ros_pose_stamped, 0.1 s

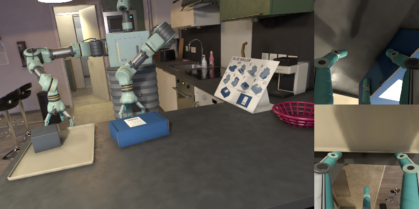R 361 -411 20, -10 -1 -100, -30 -95 4, 135, tips 0 -73 148, 63 42 147, -67 39 147. L 442 -8 41, 13 5 -99, 17 98 7, 103, tips 0 60 146, 52 -30 146, -51 -31 146. Base. Camera 1532 102 451, -95 2 -30, 5 99 -9
right_pose: {position: {x: 0.3608, y: -0.4112, z: 0.0195}, orientation: {x: 0.987, y: -0.152, z: -0.047, w: 0.013}}
right_gripper: {position: 0.1349}
right_thumb: {thumb_x: 0.0000, thumb_y: -0.0731, thumb_z: 0.1478}
right_index: {index_x: 0.0633, index_y: 0.0419, index_z: 0.1473}
right_middle: {middle_x: -0.0668, middle_y: 0.0390, middle_z: 0.1466}
left_pose: {position: {x: 0.4417, y: -0.0077, z: 0.0413}, orientation: {x: 0.088, y: 0.994, z: 0.029, w: 0.062}}
left_gripper: {position: 0.1033}
left_thumb: {thumb_x: 0.0000, thumb_y: 0.0595, thumb_z: 0.1463}
left_index: {index_x: 0.0517, index_y: -0.0299, index_z: 0.1463}
left_middle: {middle_x: -0.0513, middle_y: -0.0306, middle_z: 0.1462}
base: {forward: 0.0000, left: 0.0000, turn_left: 0.000}

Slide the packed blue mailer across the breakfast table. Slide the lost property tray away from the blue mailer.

right_pose: {position: {x: 0.3973, y: -0.4055, z: 0.0199}, orientation: {x: 0.986, y: -0.164, z: -0.040, w: 0.017}}
right_gripper: {position: 0.1415}
right_thumb: {thumb_x: 0.0000, thumb_y: -0.0811, thumb_z: 0.1458}
right_index: {index_x: 0.0681, index_y: 0.0388, index_z: 0.1470}
right_middle: {middle_x: -0.0670, middle_y: 0.0386, middle_z: 0.1472}
left_pose: {position: {x: 0.4675, y: 0.0010, z: 0.0400}, orientation: {x: 0.088, y: 0.994, z: 0.029, w: 0.061}}
left_gripper: {position: 0.1040}
left_thumb: {thumb_x: 0.0000, thumb_y: 0.0603, thumb_z: 0.1469}
left_index: {index_x: 0.0520, index_y: -0.0302, index_z: 0.1463}
left_middle: {middle_x: -0.0520, middle_y: -0.0302, middle_z: 0.1462}
